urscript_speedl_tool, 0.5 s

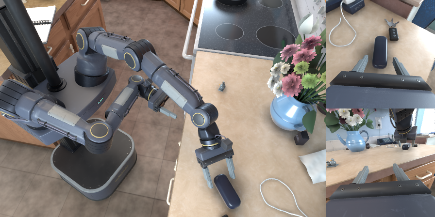R 69 769 581, 83 5 -55, -55 0 -83, 72. L 194 755 280, 28 70 -66, -92 0 -38, 73. Camera 791, 0 80 60, 100 0 0

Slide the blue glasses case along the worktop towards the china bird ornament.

speedl(in_tool([0.000, 0.000, 0.000, 0.00, 0.00, 0.00]), a=5) # right
rq_move(88) # right
speedl(in_tool([0.000, 0.001, 0.000, 0.00, 0.00, 0.01]), a=5) # left
rq_move(178) # left
